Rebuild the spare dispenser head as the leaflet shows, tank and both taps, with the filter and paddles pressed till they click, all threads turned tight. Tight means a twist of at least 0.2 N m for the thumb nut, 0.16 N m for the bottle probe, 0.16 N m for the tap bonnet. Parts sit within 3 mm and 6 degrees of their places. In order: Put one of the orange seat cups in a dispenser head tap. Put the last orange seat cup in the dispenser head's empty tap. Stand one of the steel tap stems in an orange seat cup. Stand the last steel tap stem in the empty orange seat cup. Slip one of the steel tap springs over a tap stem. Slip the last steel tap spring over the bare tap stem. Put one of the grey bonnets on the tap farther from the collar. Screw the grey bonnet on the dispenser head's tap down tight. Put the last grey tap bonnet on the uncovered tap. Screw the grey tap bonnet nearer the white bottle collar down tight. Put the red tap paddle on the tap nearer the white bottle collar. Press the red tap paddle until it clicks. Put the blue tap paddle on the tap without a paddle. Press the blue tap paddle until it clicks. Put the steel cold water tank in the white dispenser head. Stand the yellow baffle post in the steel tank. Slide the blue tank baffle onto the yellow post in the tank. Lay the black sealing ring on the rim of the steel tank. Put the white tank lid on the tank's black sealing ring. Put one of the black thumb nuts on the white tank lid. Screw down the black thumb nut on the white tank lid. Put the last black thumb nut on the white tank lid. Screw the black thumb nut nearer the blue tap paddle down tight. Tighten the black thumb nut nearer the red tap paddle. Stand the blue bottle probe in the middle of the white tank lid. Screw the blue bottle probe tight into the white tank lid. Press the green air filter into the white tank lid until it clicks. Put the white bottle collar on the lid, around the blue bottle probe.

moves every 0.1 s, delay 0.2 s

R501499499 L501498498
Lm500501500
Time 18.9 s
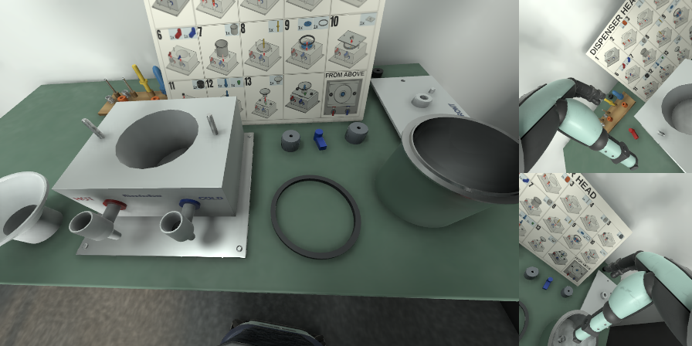C556 R534497293500600500514500599081t513490603i518589604m503590605e594485245 L432498302500600500486500401081t513510603i518411604m503410605e380503252

Li498500500m500516499
Li497500500m500537488
L500498499i496500500m501548468
Li497500500m502537463
Li498500500m501517472
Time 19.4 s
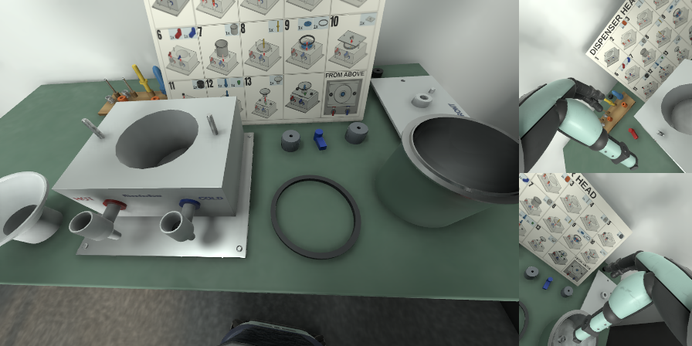C556 R534497294500600500514500599081t513490603i518589604m503590605e594485245 L431497302500600500486500401065t513510603i514411604m504454586e380503252

hold
Lm500502494
Lm500500496
R500498498
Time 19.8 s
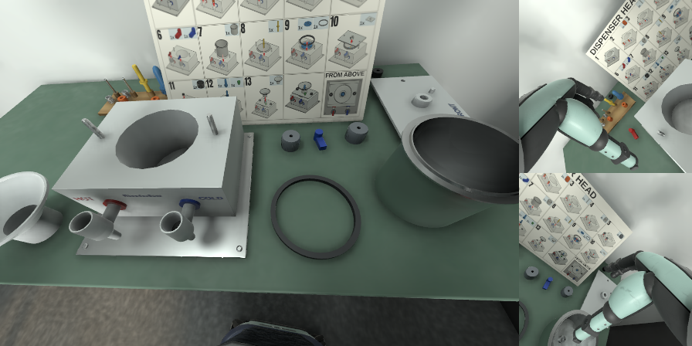C556 R534497294500600500514500599081t513490603i518589604m503590605e594485245 L431497302500600500486500401060t513511603i513411604m505464565e380503252

R499499498500500502500
R497500498499500505500
R495502497498501508500e503503501
R493502496497501511500e504503499
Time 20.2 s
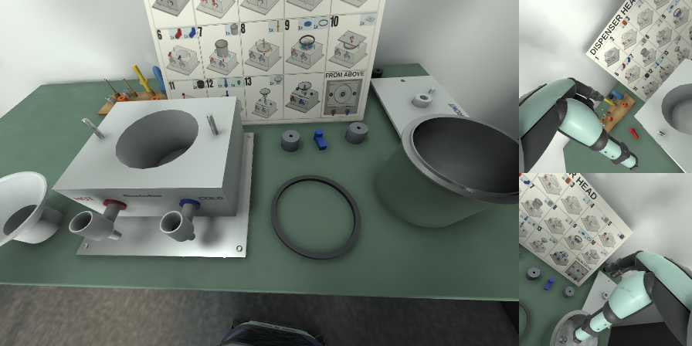C556 R533498293497600499514501599081t513490603i518589604m503590605e594486246 L431497302500600500486500401061t513511603i513411604m505463563e380503252

R490502494495501514500e506505500 L501498498
R487503493493502518500e507507501
R484501491492503522500e508507500
R482498489489505525500e509509500
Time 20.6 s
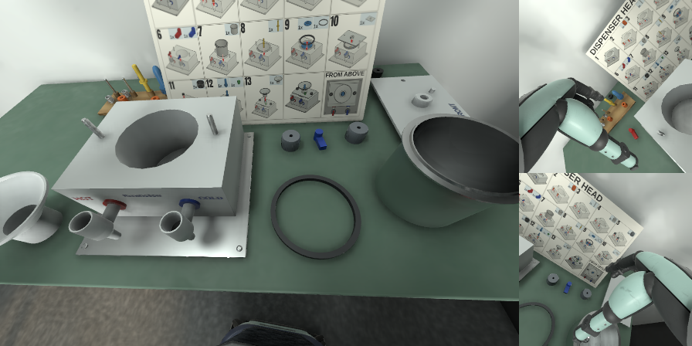C556 R526499291472595491515514598081t513490603i518589604m503590605e597487245 L432497302500600500486500401061t513511603i513411604m505463563e380503252

R479495486486506529500e510510500
R477490484482508533500e512511499
R477483482478509536500e513511498
R479476481473511539500e514512496
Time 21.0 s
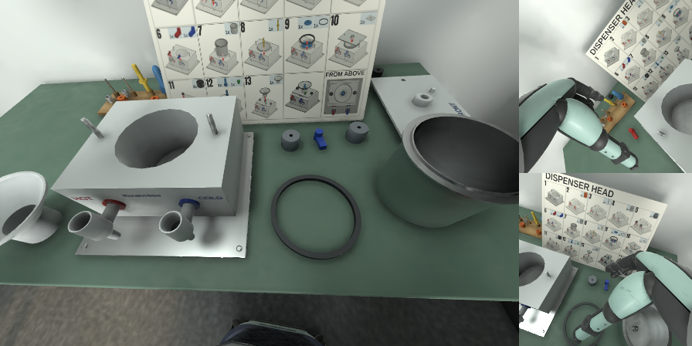C556 R517497285437574478514538591081t513490603i518589604m503590605e601491244 L431497302500600500486500401061t513511603i513411604m505463563e380503252

R482469481466513541500e514513496
R487461484460514543500e514514496
R494453489454514544500e514514495
R503449495448513544500e514514494
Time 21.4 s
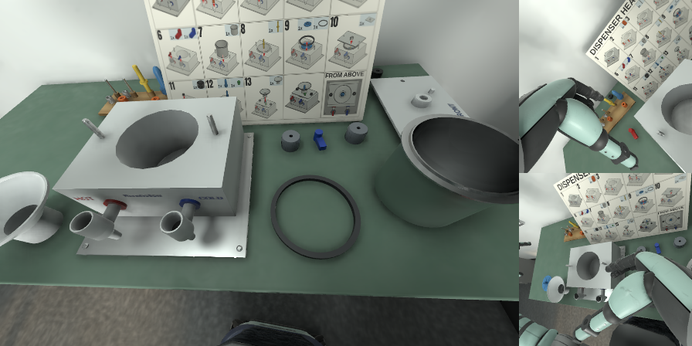C555 R507482278404511473492580560081t513490603i518589604m503590605e607496242 L432498302500600500486500401061t513511603i513411604m505463563e379503252

R513448503442511544500e514515493
R522450512437509544500e514515492
R522461517435506542500e511513494
R507479516439502536500e504506499
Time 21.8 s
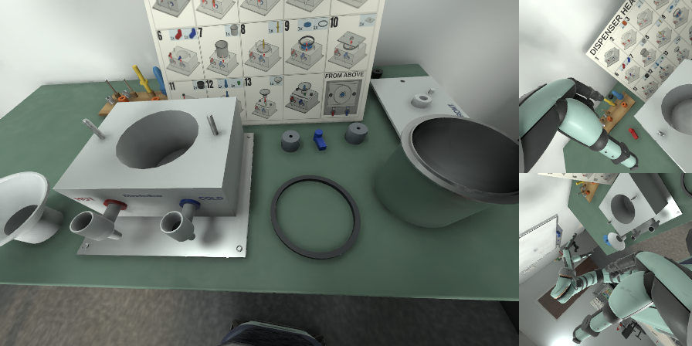C556 R514455282425438524434572481081t513490603i518589604m503590605e612501238 L431497302500600500486500401061t513511603i513411604m505463563e379503252

R503491525445504533500e500502502
R526490544450513534500e503503498
R556493558451521536500e507506492
R572506558451524536500e509508489
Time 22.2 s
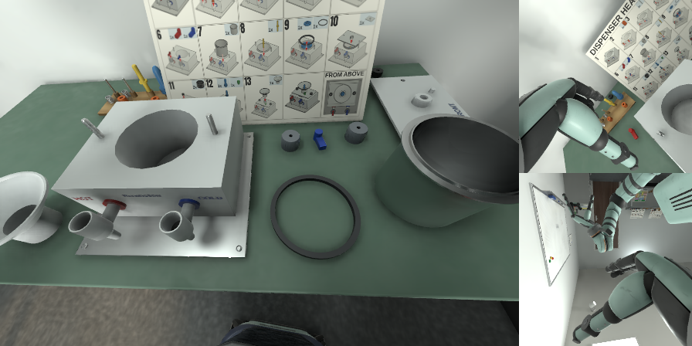C556 R520451296459447574410509456081t513490603i518589604m503590605e614502236 L432498302500600500486500401061t513511603i513411604m505463563e380503252

R574524550451525534500
R570537537452524532500
R564548523454522529500
R556554510455520526500e507507490
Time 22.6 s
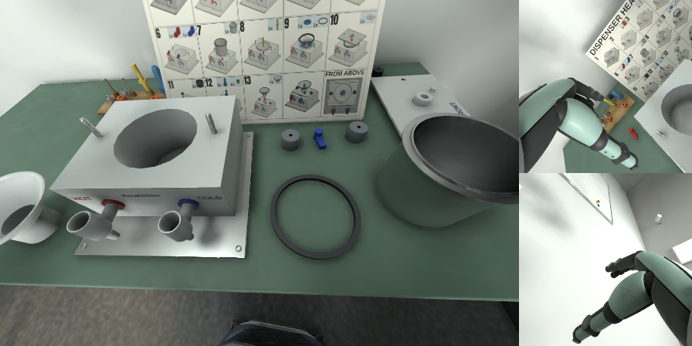C556 R552462319505507600416446508081t513490603i518589604m503590605e618504230 L431497301500600500486500401061t513511603i513411604m505463563e379502252

R547556498457518523500e506507492
R538554488459516519500
R530549479462513516500
R524543474465511513500
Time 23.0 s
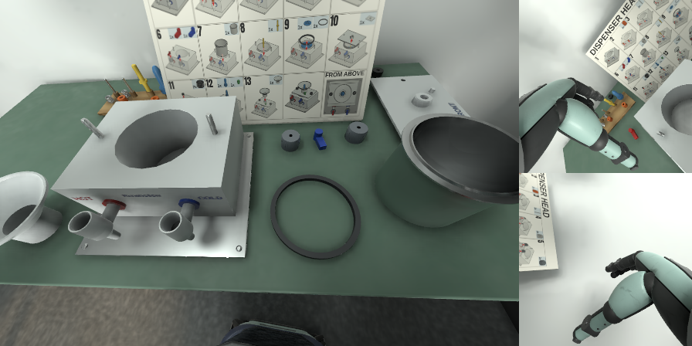C556 R574489319515569571447445565081t513490603i518589604m503590605e621507224 L432497302500600500486500401061t513511603i513411604m505463563e379503252

R519536472469509511500
R514529471473507509500
R511523472476505507500
R509517474480503505500
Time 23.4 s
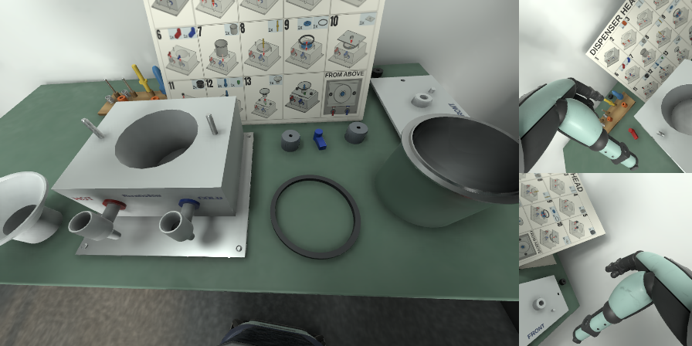C556 R583507307507595530465474590081t513490603i518589604m503590605e623509220 L431497302500600500486500401061t513511603i513411604m505463563e379503252

R506512478484502504500
R505509482487502503500
R503506487490501502500
R502502492494500501500
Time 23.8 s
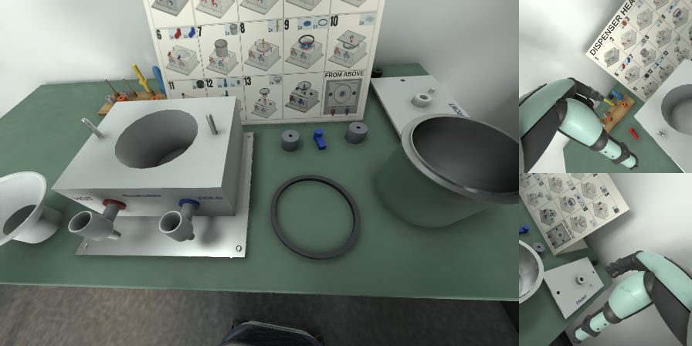C556 R586515295501600504470497595081t513490603i518589604m503590605e624510217 L431497302500600500486500401061t513511603i513411604m505463563e379503252

R501500496
hold
R499498499
hold
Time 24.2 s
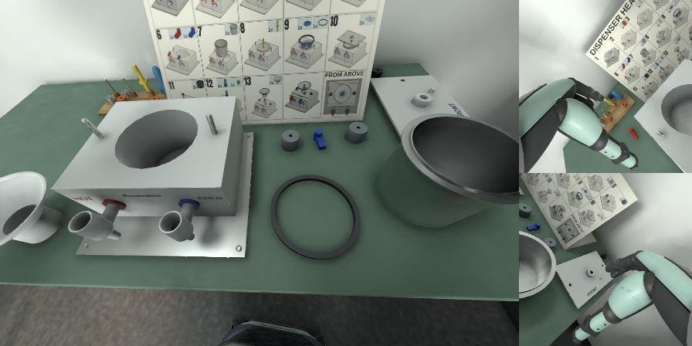C556 R586515294500600500470500596081t513490603i518589604m503590605e624510217 L431497302500600500486500401061t513511603i513411604m505463563e379503252

hold
hold
R500498498
R500497497
R499497498
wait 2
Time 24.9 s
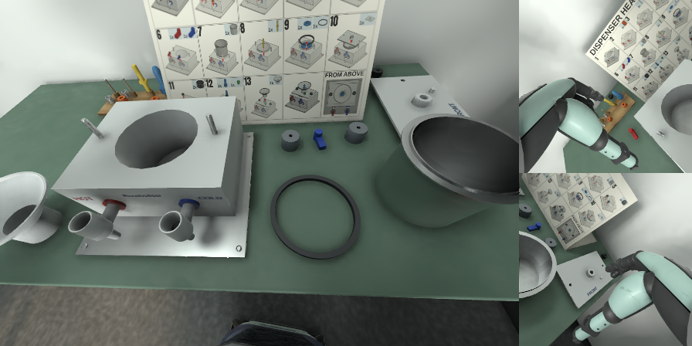C556 R586515294500600500470500596081t513490603i518589604m503590605e624510217 L431497302500600500486500401061t513511603i513411604m505463563e379503252

Li500501500
Lt500494501i500506501
Lt500489501i500511501
Lt500488501i500515501
Lt500487500i500514500
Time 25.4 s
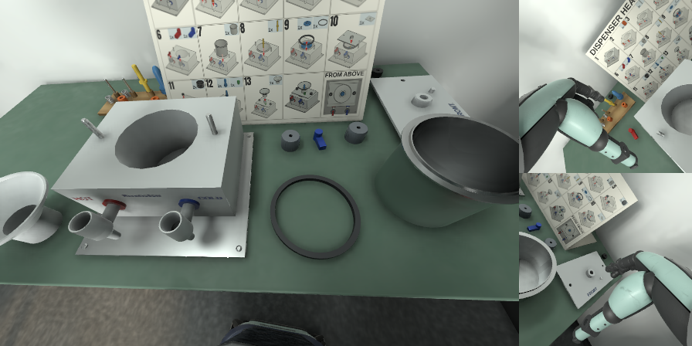C556 R586515294500600500470500596081t513490603i518589604m503590605e624510217 L431497302500600500486500401052t513505604i513417605m505463563e379503252

Lt500488500i500513500
Lt500488500i500510500
Lt500494500i500505500
Lt500496500i500504500
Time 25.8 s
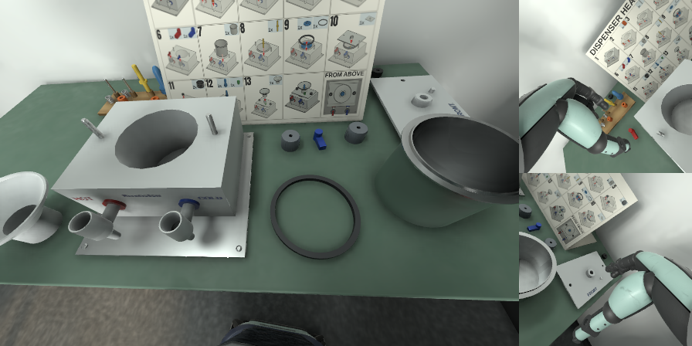C556 R586515294500600500470500596081t513490603i518589604m503590605e624510217 L431497302500600500486500401029t513491605i513434605m505463563e379503252

Lt500498500
Lt500497500
Li500503500
Lt501489498i501511498m500500498
Lt500497500i500503500m500500499
Lt499500500i499497500
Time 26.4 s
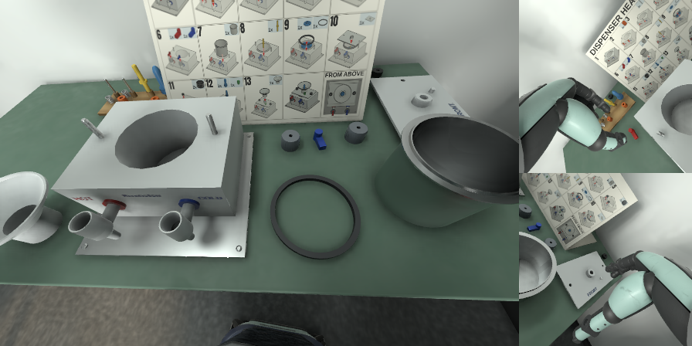C556 R586515294500600500470500596081t513490603i518589604m503590605e624510217 L431497302500600500486500401022t513485605i513439605m505463563e379503252

Lt499504501m500500501
hold
hold
hold
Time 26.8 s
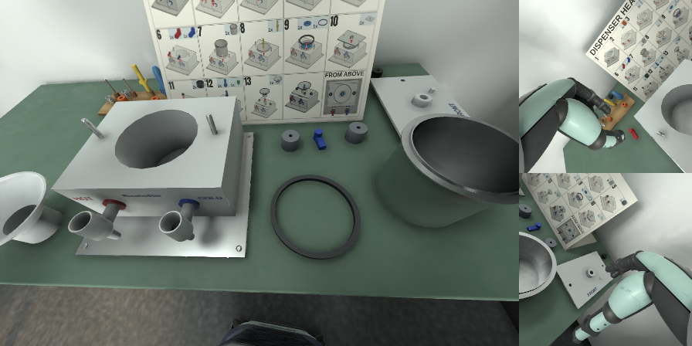C556 R586515294500600500470500596081t513490603i518589604m503590605e624510217 L431497302500600500486500401020t513483604i513438605m505463562e379503252

hold
L500497497
hold
hold
hold
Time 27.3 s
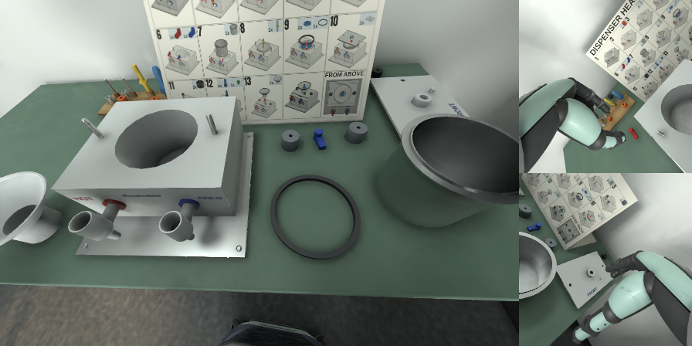C556 R586515294500600500470500596081t513490603i518589604m503590605e624510217 L432497301500600500486500401021t512484605i513437605m505463562e379503252

B499503500
B497513500
B494526500
B490538500
B488548501
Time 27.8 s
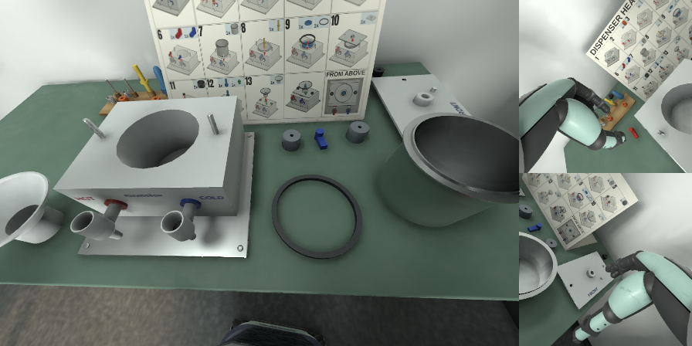C556 R586516294499600500470500596081t513490603i518589604m503590605e620510217 L431496301499600500486500401021t512484605i513437605m505463562e375502252

B487555501
B486557500
B486556500
L501498499 B487552500
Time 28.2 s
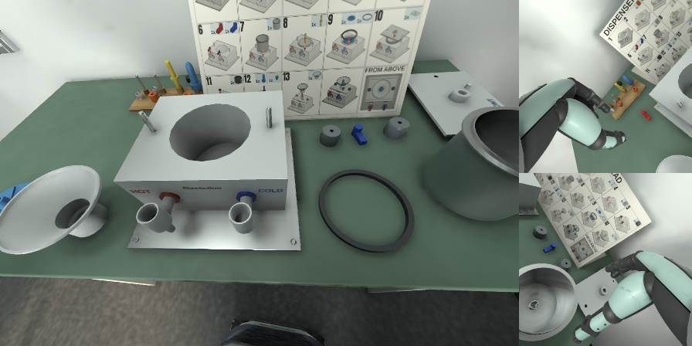C556 R586515294500600500470500596081t513490603i518589604m503590605e621510217 L431497301500600500486500401021t512484605i513437605m505463562e376503252

B489544500
B492533501
B495520501
B498508500
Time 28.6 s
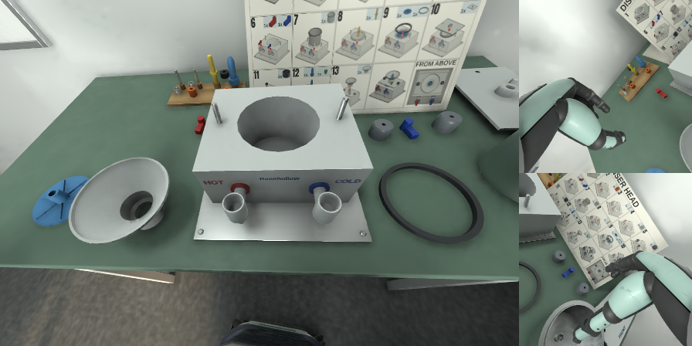C556 R586515294501600500470500596081t513490603i518589604m503590605e624510217 L432497301501600500486500401021t512484605i513437605m505463562e379503252

hold
hold
hold
hold
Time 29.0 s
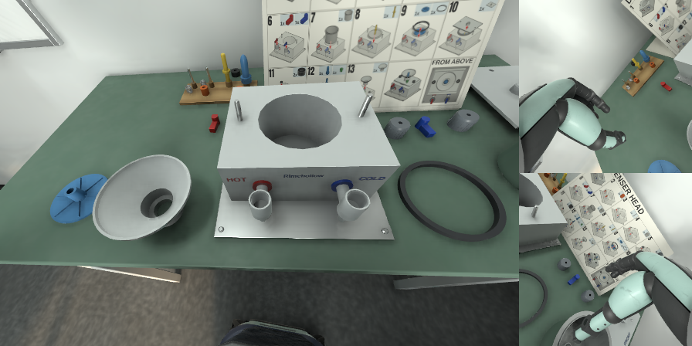C556 R586515294500600500471500596081t513490603i518589604m503590605e623510217 L432497301500600500486500401021t512484605i513437605m505463562e379502252

hold
hold
hold
L507500500500505500500
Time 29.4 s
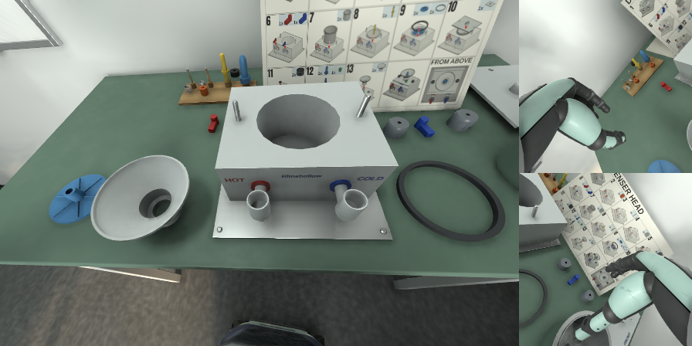C556 R586515294500600500470500596081t513490603i518589604m503590605e624510217 L431497301500600500486500401021t512484605i513437605m505463562e380503252

L513503503500511500500
L515506509500515500500e504505512
L516510516500517500500
L517514523500517500500
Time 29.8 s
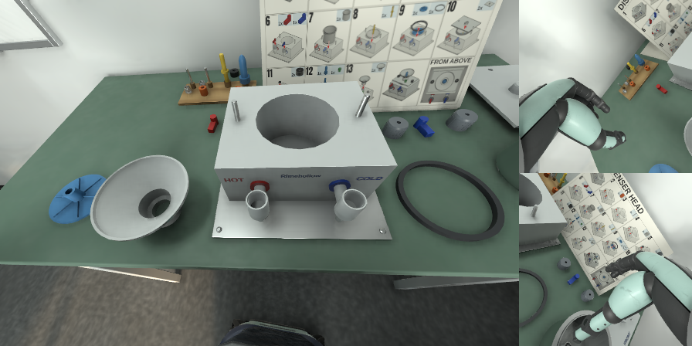C556 R586515294500600500470500596081t513490603i518589604m503590605e624510217 L435498303500600500475500403021t512484605i513437605m505463562e380503255

L517517528501518499500
L518521532501518499500
L517524536500517500500
L516526538500517500500
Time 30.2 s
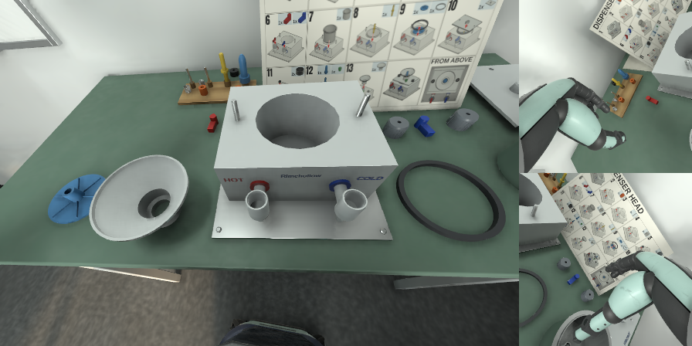C556 R586515294500600500470500596081t513490603i518589604m503590605e624510217 L443505314500600500450500413021t512484605i513437605m505463562e383506262

L515528538501516499500
L514530538501515499500
L512531538501515500500
L511533537501514500500
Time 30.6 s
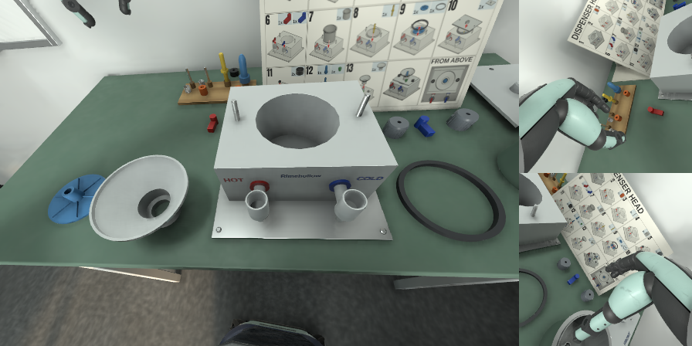C556 R586515294500600500470500596081t513490603i518589604m503590605e624510217 L450518331500600499430499429021t512484605i513437605m505463562e389512272

L510534535501514499500
L508536534501514500500
L506537532501513500500
L505536529501512500500
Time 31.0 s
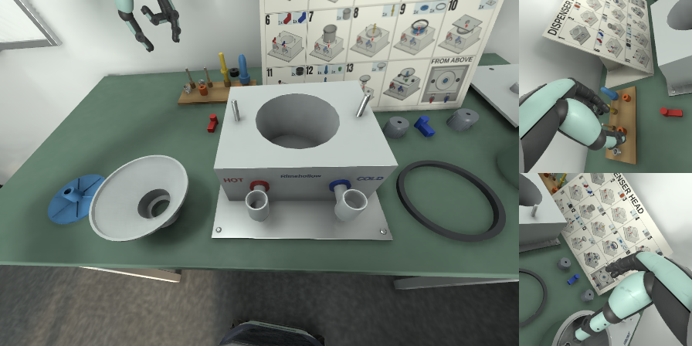C556 R586515294500600500470500596081t513490603i518589604m503590605e624510217 L455535349500600499414500449021t512484605i513437605m505463562e398520283

L504533525501510500500
L502527518501506500500
L500519512
L499509506
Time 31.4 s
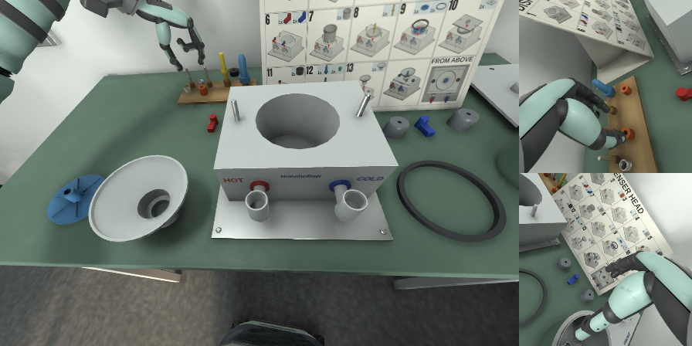C556 R586515293500600500470500596081t513490603i518589604m503590605e624510217 L457549360500600499408500461021t512484605i513437605m505463562e407528290

L500502501
hold
L500498498500501500500
hold
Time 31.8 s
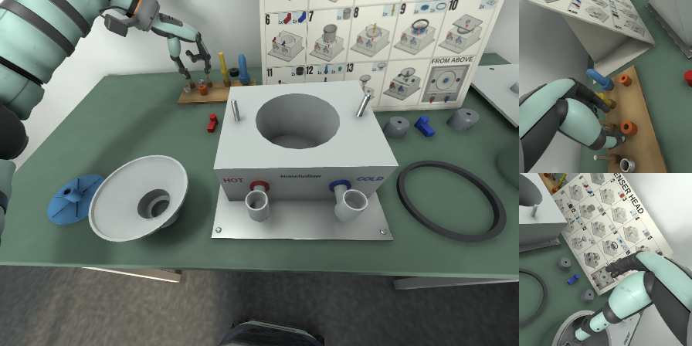C556 R586515293500600500470500596081t513490603i518589604m503590605e624510217 L457553363500600500408500462021t512484605i513437605m505463562e409529291

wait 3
L499498499
hold
L499498498
L499498498
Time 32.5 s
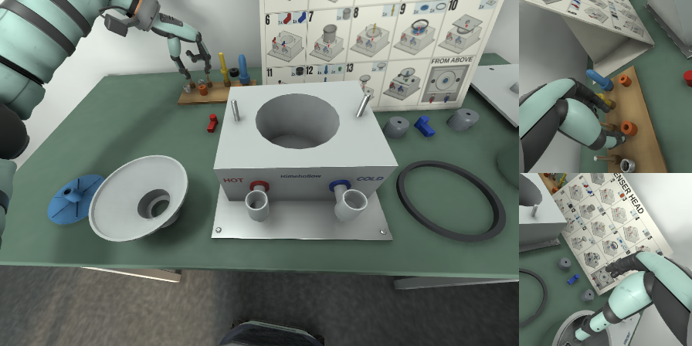C556 R586515293500600500470500596081t513490603i518589604m503590605e624510217 L457553363500600500407500463021t512484605i513437605m505463562e409529291

hold
hold
L500510499
L501521500e500508501
L500522500500499500500e499509501
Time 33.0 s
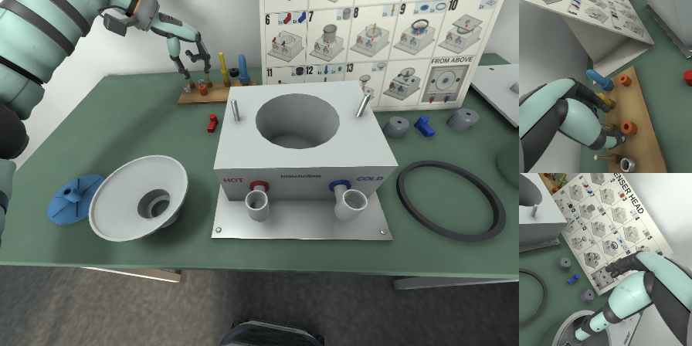C556 R586515293500600500470500596081t513490603i518589604m503590605e624510217 L457553363500600500407500463021t512484605i513437605m505463562e409530291

L500516499
L500508498
hold
hold
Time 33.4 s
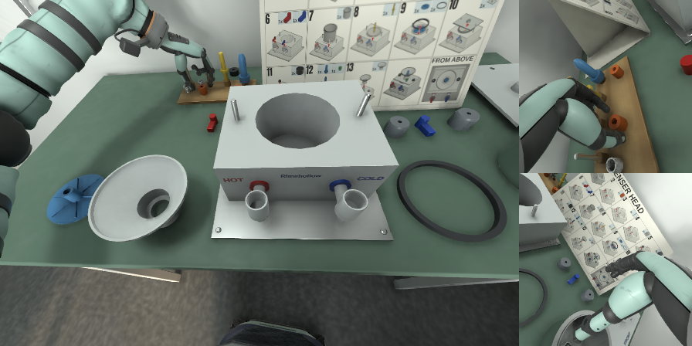C556 R586514293500600500470500596081t513490603i518589604m503590605e624510217 L457562363500600500408500462021t512484605i513437605m505463562e407533290

Lt500496500i500502500
Lt500493500i500504500
hold
Lt500494500i500504500
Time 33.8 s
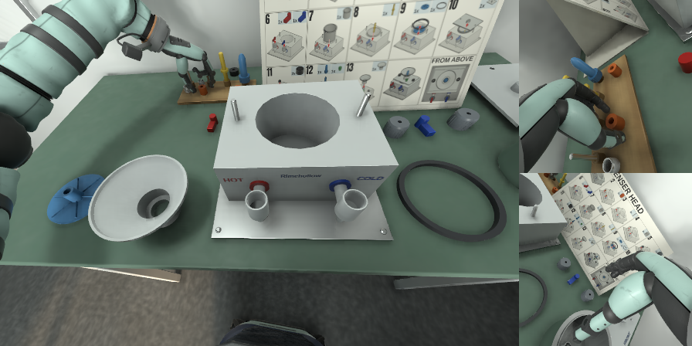C556 R586514293500600500470500596081t513490603i518589604m503590605e624510217 L457562363500600500408500462018t513481605i513439605m505463562e407533291

Lt500495500i500504500
Lt500496500i500504500
Lt500495500i500504500
Lt500495500i500504500
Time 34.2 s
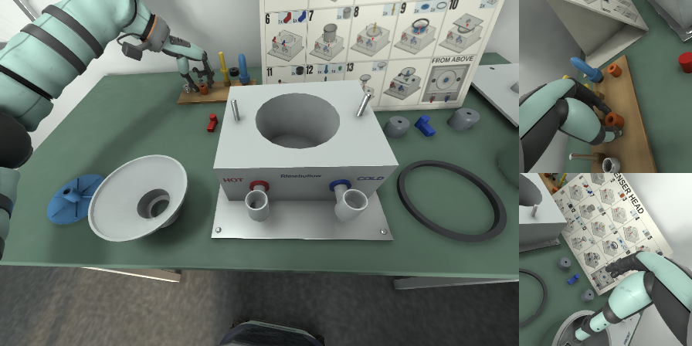C556 R586514293500600500470500596081t513490603i518589604m503590605e624510217 L457562363500600500408500462009t513475605i513443605m505463562e407533291

Lt500499500i500501500
Lt500495498i500504499m500500499
Lt501492497i501509498m500500497
Lt501489496i501511497
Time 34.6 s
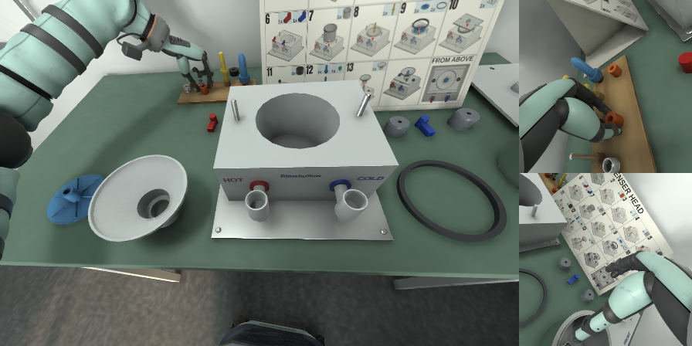C556 R586514293500600500470500596081t513490603i518589604m503590605e624510217 L457562363500600500408500462007t513473605i513444605m505463562e407533291

Lm500500497
Lt501489497i502511497m500500497
Li502511497
Lm500500497
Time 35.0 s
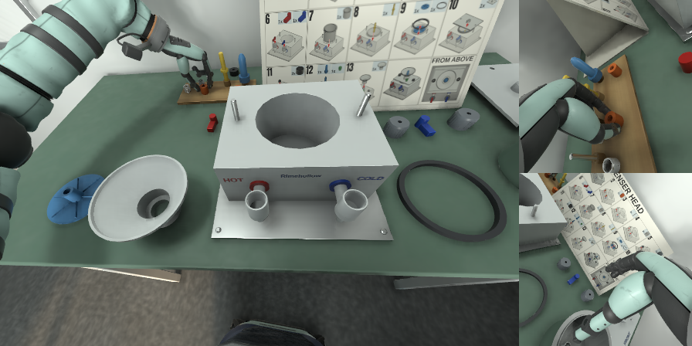C556 R586514293500600500470500596081t513490603i518589604m503590605e624510217 L457562363500600500408500462005t513472604i513445605m505463558e407533291

hold
hold
L500488498m500500498
L501476496500501500500
L507467489501506500500
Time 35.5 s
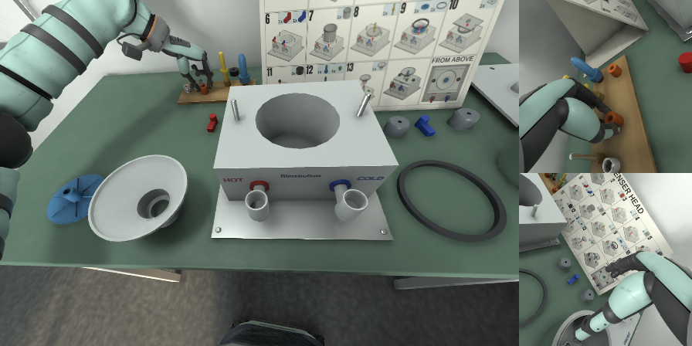C556 R586514293500600500470500596081t513490603i518589604m503590605e624510217 L457562363500600500408500462005t513472604i513445605m505463556e407532291

L514463480500511500500m500499498
L520465470500514500500
L525470464500515500500
L527475460500514500500
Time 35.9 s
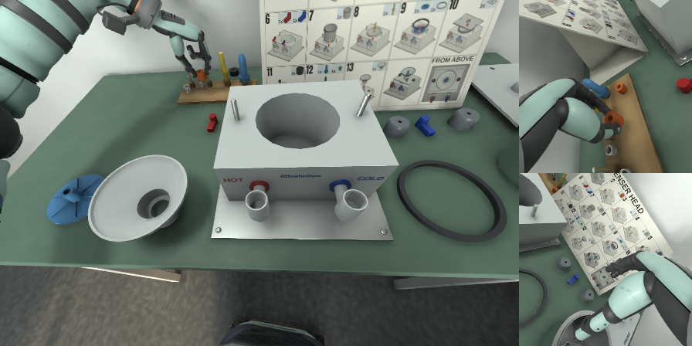C556 R586514293500600500470500596081t513490603i518589604m503590605e624510217 L462548357500600500404500473005t513472604i513445605m505463553e408526290

L528478459499513500500
L529481458499512500500
L530484457499512500500e504491499
L530487456499512499500
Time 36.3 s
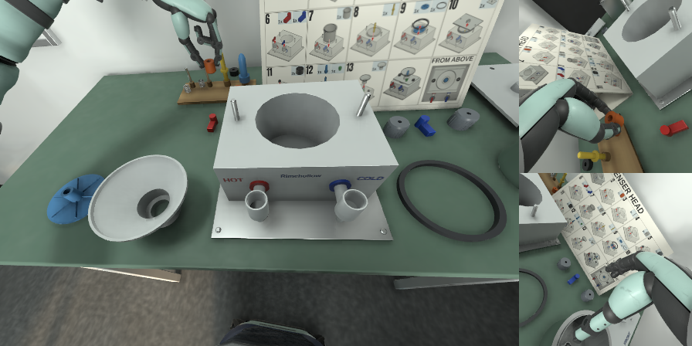C556 R586514293500600500470500596081t513490603i518589604m503590605e624510217 L474538340499600501400499493006t513472604i513445605m505462553e408522289

L531488455499512499500
L531491455499511500500
L531492456499511500500
L531494456499511499500
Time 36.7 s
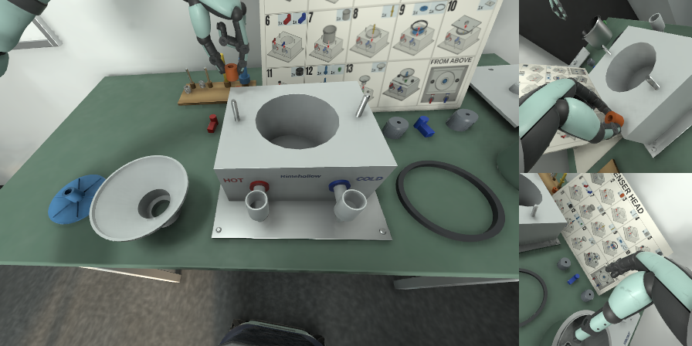C556 R586515294500600500470500596081t513490603i518589604m503590605e624510217 L488533322500600501401499511006t513472604i513445605m505462553e410519290

L531495455499511499500
L531497455499512500500
L531500455499513500500
L531503455499513499500
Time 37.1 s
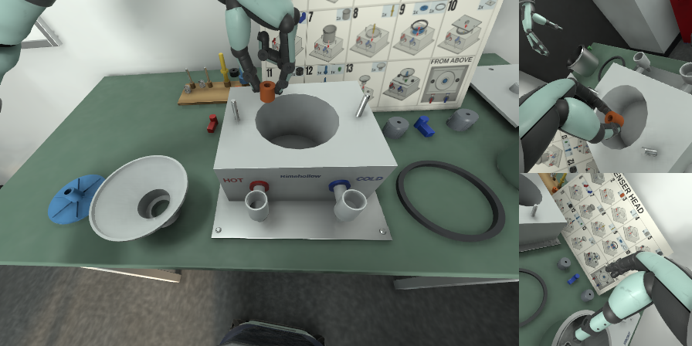C556 R586515294500600500470500596081t513490603i518589604m503590605e624510217 L502531302499600501404499527006t513472604i513445605m505462553e418517292

L530505456499514499500
L527510460499516499500
L523514466500516499500
L515516477500513500500
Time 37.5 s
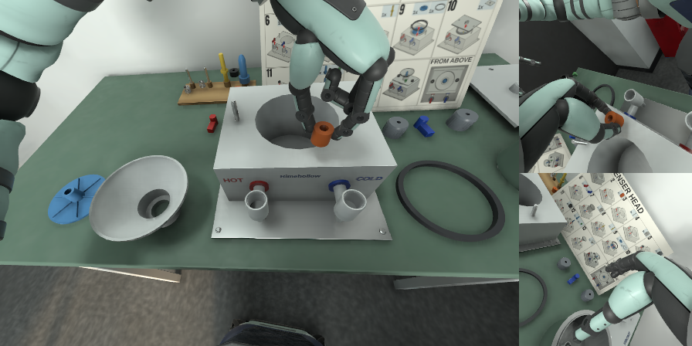C556 R586515294500600500470500596081t513490603i518589604m503590605e623510217 L515533283499600500412499547006t513472604i513445605m505462553e431517295

L508515487499509500500
L502509494499504499500
hold
L499499499
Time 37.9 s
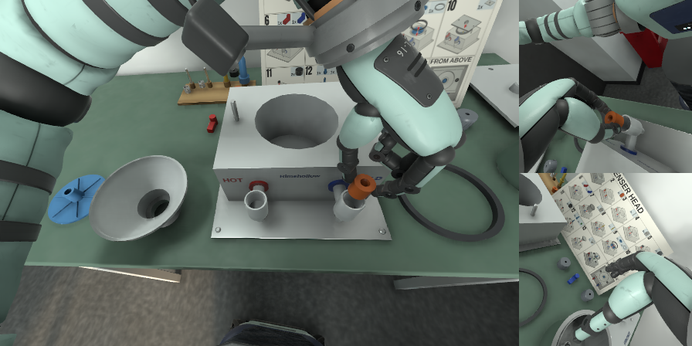C556 R586515294500600500470500596081t513490603i518589604m503590605e623510217 L521540275499600500421499561006t513472604i513445605m505462553e437522296

hold
hold
hold
hold
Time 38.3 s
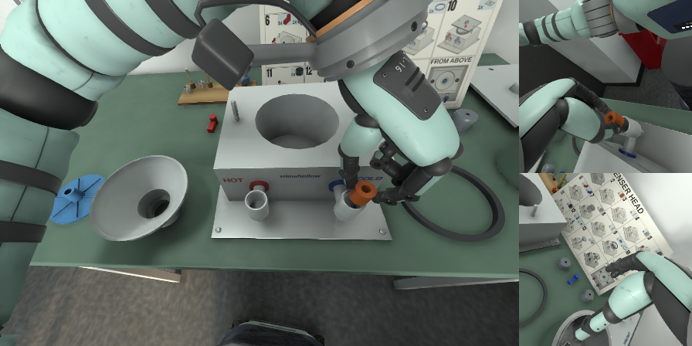C556 R586515294500600500470500596081t513490603i518589604m503590605e623510217 L521540275500600500421500561006t513472604i513445605m505462553e437522297

L498499500
hold
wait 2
L498500500499500499500
L497501500498500498500
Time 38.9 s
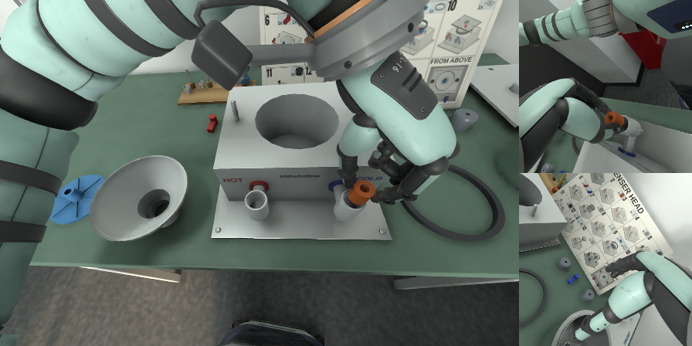C556 R586515294500600500470500596081t513490603i518589604m503590605e623510217 L521541275500600500421500561006t513472604i513445605m505462553e437522297

L498501500498500499500
L499501499
L499502499
L499503499
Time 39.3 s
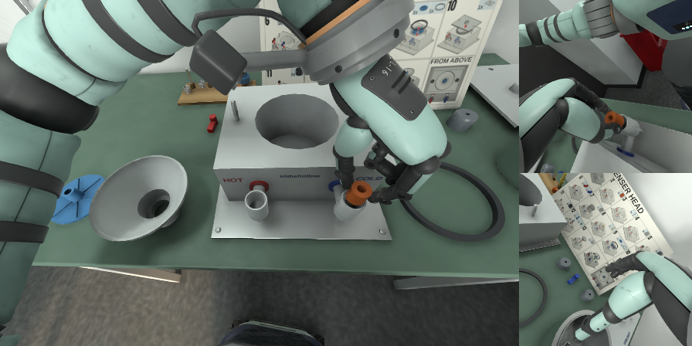C556 R586515294500600500470500596081t513490603i518589604m503590605e623510217 L521542275501600497421503561006t513472604i513445605m505462553e436524297

L499504499e498502500
L499505499
Lt502490497
L499500499
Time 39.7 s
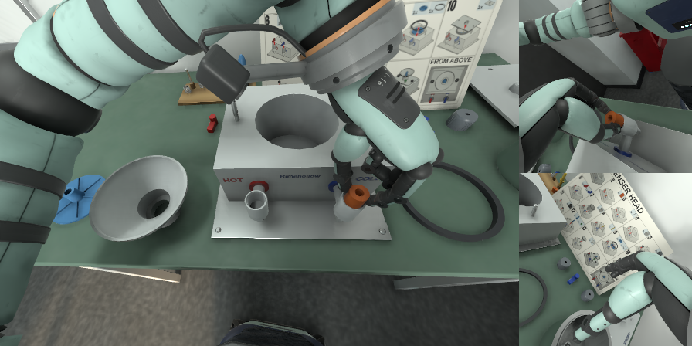C555 R586515294500600500470500596081t513490603i518589604m503590605e623510217 L521544275501600497421503561006t513472604i513445605m505462553e435525297

hold
hold
Lt501493498i501509498
Lt500497499i500503499
